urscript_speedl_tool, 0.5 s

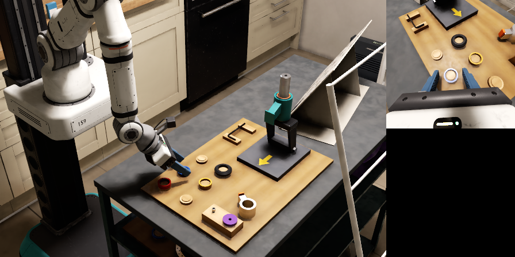R -48 923 1110, 62 76 20, 30 0 -95, 57. Base. Camera 969, -1 58 81, 100 2 0

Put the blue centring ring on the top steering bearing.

speedl(in_tool([-0.008, 0.001, 0.018, 0.00, 0.00, 0.00]), a=5)
rq_move(122)
set_base([0.000, 0.000, 0.000])
